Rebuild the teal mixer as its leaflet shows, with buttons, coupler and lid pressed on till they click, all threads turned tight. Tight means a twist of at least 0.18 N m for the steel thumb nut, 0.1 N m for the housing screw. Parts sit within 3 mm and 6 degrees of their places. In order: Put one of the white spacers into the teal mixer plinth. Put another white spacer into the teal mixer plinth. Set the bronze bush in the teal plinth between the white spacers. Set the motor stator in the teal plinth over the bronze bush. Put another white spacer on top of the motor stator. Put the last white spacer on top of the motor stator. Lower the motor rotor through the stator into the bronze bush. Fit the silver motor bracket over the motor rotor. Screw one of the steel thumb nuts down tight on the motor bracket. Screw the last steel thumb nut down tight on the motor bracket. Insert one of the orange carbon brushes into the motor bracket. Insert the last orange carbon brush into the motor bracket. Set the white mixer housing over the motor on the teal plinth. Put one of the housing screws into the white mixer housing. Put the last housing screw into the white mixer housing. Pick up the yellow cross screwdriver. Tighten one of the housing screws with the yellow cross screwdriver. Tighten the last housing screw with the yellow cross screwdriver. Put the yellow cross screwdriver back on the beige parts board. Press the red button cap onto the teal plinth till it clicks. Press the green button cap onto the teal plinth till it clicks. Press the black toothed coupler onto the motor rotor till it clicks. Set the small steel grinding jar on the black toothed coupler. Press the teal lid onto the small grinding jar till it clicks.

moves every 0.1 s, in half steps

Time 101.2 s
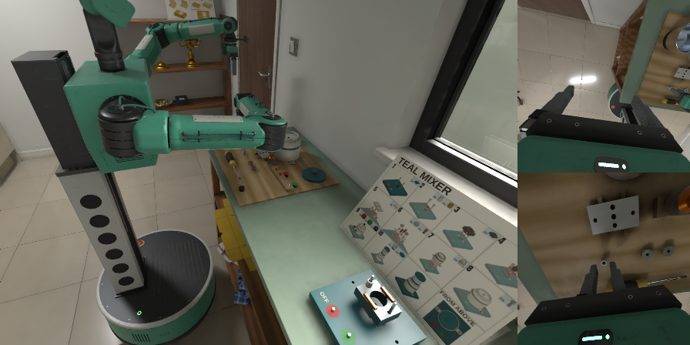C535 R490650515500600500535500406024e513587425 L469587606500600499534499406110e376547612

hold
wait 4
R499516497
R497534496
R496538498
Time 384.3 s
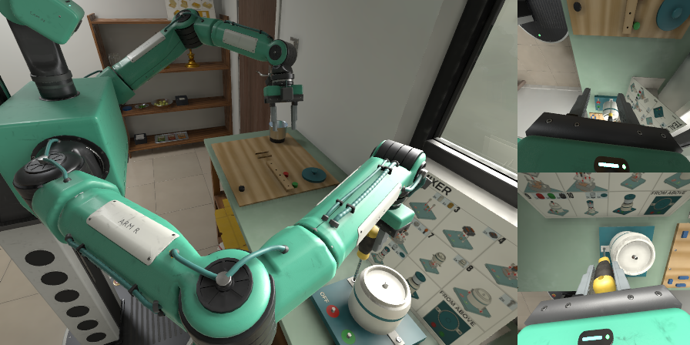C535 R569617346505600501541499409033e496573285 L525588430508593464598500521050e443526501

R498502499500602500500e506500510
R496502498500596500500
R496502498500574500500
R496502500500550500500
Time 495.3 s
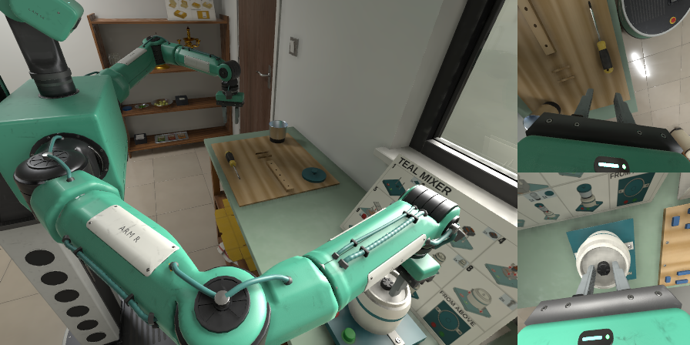C535 R576631328500600500535500406033e495578283 L476618511499600500401499514040e392553552

hold
R497494501
R497476505
R497456514500500500514
R497450541500506500500e518478527 Le505500498
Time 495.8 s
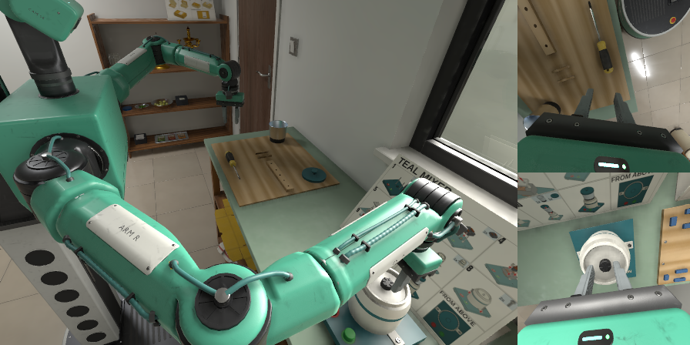C535 R576626329500600500535500406047e495577283 L476618511499600500401499514040e392553552

R498458571500512500517
R499476591500514500500
R501496601500516500516
R499504605500518500500
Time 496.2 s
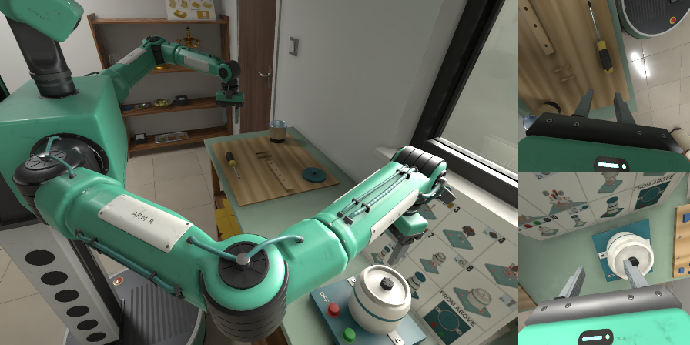C535 R577621348500600500525500403080e501575294 L475618511499600500401499514040e392553552

R499504605500518500516e532496571
R500504603500516500500
R499504600500516500511
R497504588500514500500
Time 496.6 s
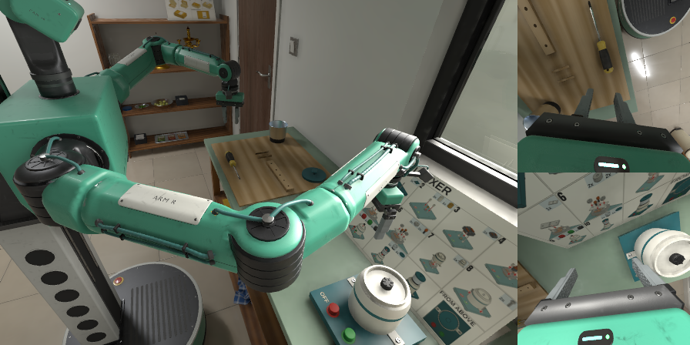C535 R577622371499600499512499401107e508574309 L475618511499600500401499514040e392553552

R499502569501512498503
R499502547501508498500
R498500526
R498498513
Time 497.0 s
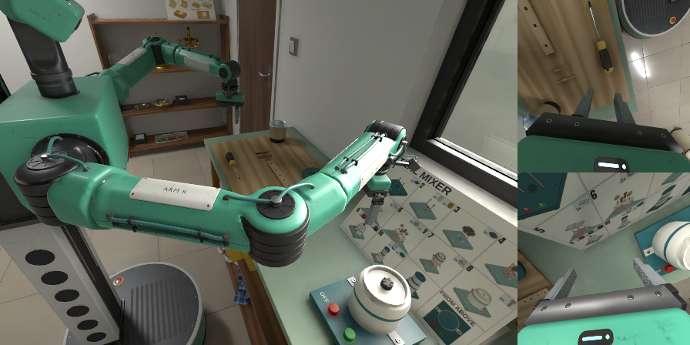C535 R578623382500600499505499400110e511575318 L475618511499600500401499514040e392553552

hold
hold
hold
hold
R496500498500502500500
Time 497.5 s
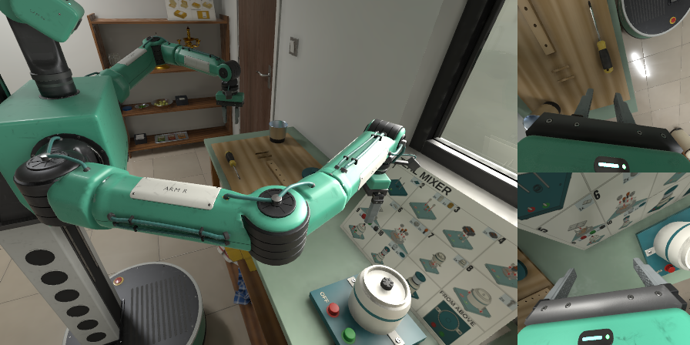C535 R578623383500600500505500400110e511575318 L475618511499600500401499514040e392553552

R497500496
hold
hold
hold
B501502504
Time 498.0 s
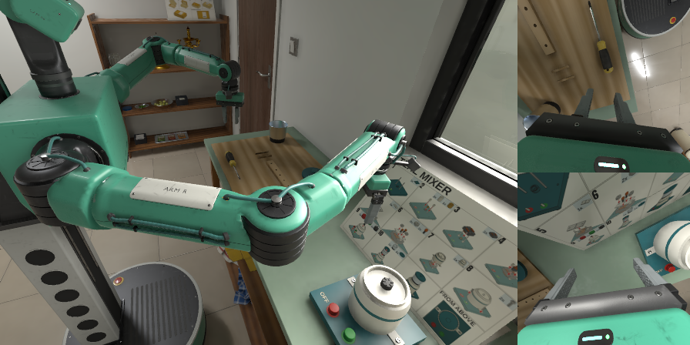C535 R578623383500600499505499400110e511575318 L475618511499600500401499514040e392553552

B503507514
R497498501 B506515528
B509522542
B512529554
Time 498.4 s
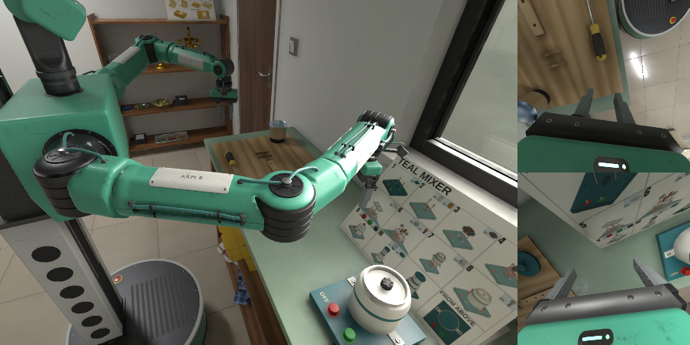C535 R578624405500600500513500401110e516575336 L466618524499600500400499506040e379553559

B514534563
B514536568
B514537571
B514536570
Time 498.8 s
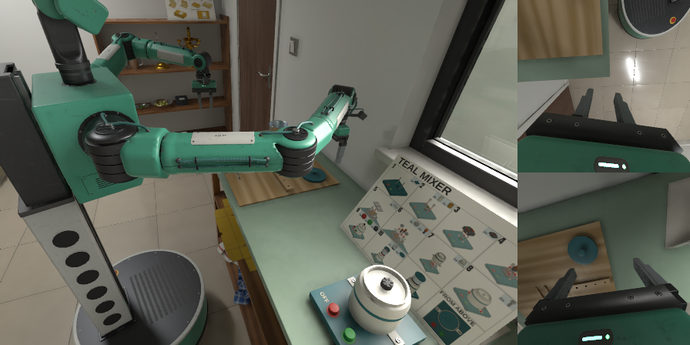C535 R571624464500600499533499405110e524575383 L436618558499600500401499486040e345553573

B513534565
B511530557
B509524546
B507517534
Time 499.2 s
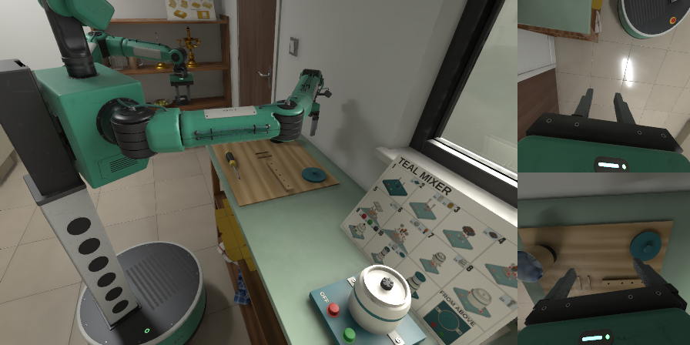C535 R554623512500600499549499413110e524575423 L405619581500600499405500468040e313553579

B504510519
hold
hold
hold
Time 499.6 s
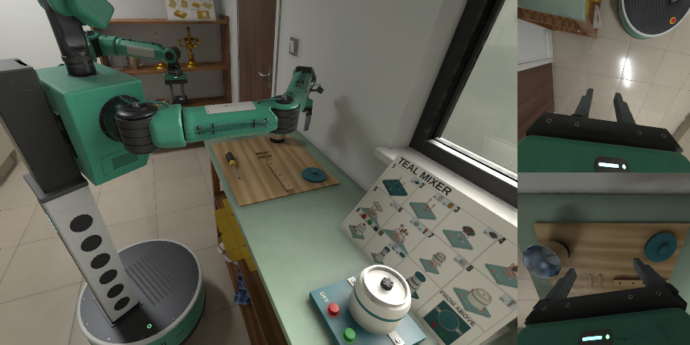C535 R551623519500600499552499414110e522575431 L400618584500600500406500465040e307553580

hold
hold
R487500518500502500500 L498498499
R477502538500506500500
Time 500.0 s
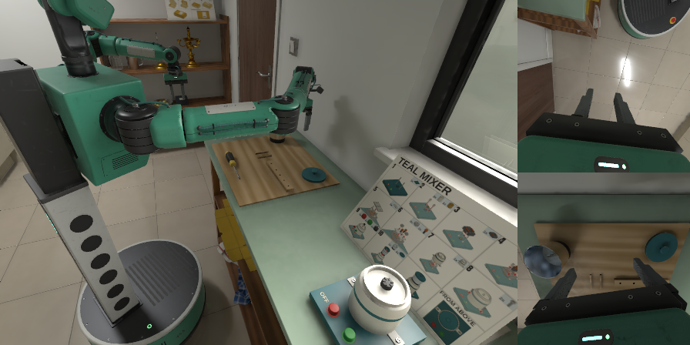C535 R550623521500600500551500414110e522575432 L399618584499600500406499465040e307553580

R466506559500508500500
R457508573500510500500
R453506577500512500500
R453506577501512498500
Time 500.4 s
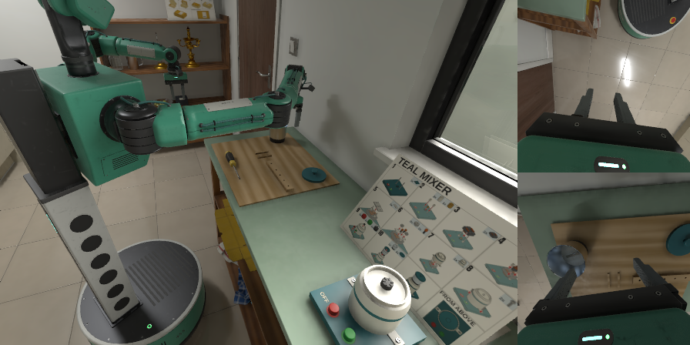C535 R542625536500600499544499410110e516576447 L400618584499600500406499465040e307553580

R455506578501510498500e454498584
R456508574502510501500e449498584 L499498497
R462512564502510501500e450504573
R470520547e455510558
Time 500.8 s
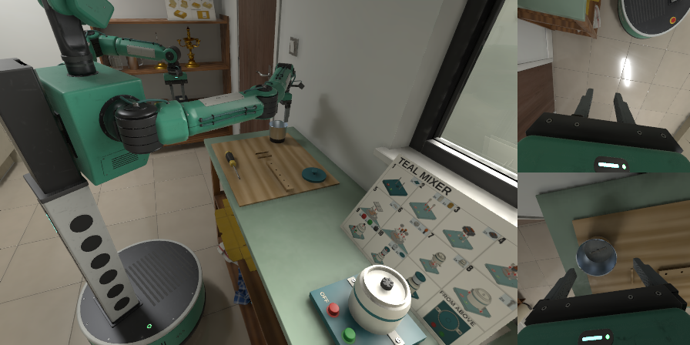C535 R532628553500600500537500407110e507576463 L400618584499600500406499465040e307553580

R483522525501504498500
R495522506
R502514496
hold
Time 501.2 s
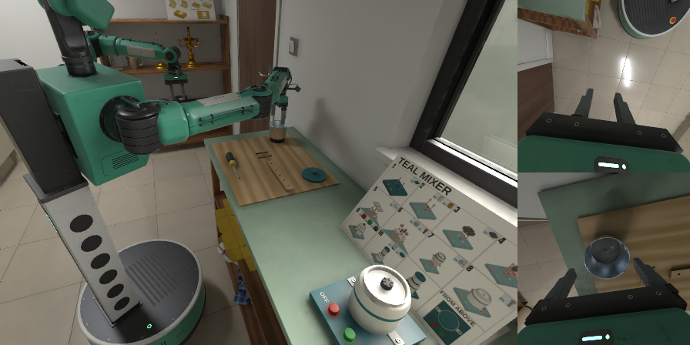C535 R530632557500600500535500406110e504578467 L400618584500600500406499465040e307553580

hold
hold
hold
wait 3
R504510491
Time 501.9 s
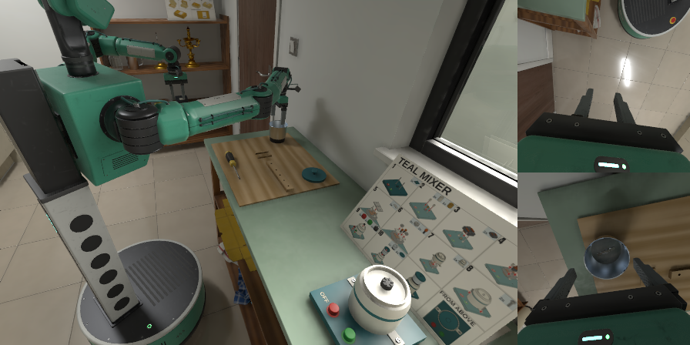C535 R530632557500600500535500406110e504578467 L400618584500600500406499465040e307553580

R511524487499498502500
R510536489
R504538493500500500500
R500532496
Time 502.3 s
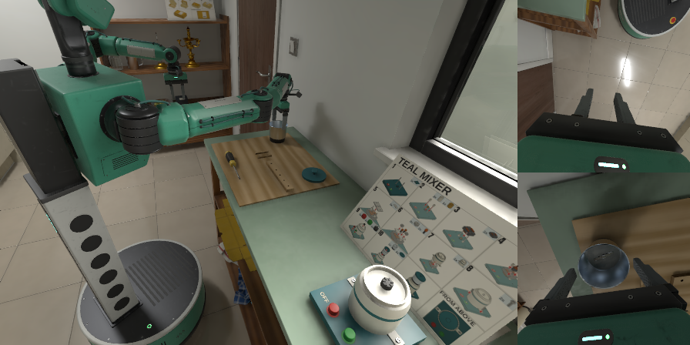C535 R532640556500600499536500407110e504582467 L400618584500600500406499465040e307553580

R500524496
hold
hold
R499498497
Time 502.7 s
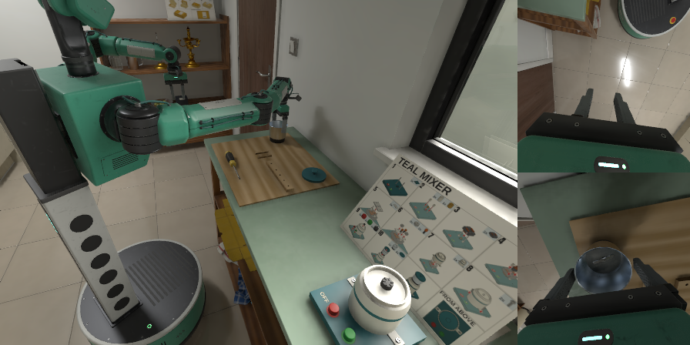C535 R532643556500600499536499407110e504584467 L400618584500600500406499465040e307553580

R499498497500500500481
hold
hold
hold
R500494496
